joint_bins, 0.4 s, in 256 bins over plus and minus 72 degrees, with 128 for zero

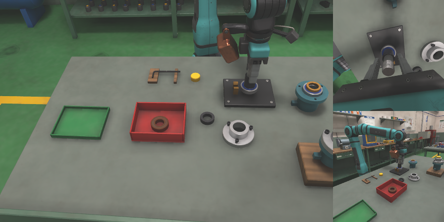R joints -20 -15 115 0 80 104, 475 150 88, 0 0 -100, 99 10 0, 49. Camera 1178 55 662, -67 -16 -73, -16 98 -7

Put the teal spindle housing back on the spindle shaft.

123 131 116 128 138 104 160
